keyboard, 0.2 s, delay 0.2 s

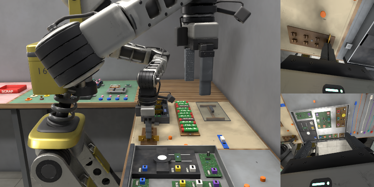R 114 134 547, 0 100 0, 7 0 -100, 110. L 19 416 903, 0 100 0, -5 0 -100, 1. Base. Camera 449, -1 27 96, 100 3 0

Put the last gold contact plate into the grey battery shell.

L> d2 r21 w13 x1
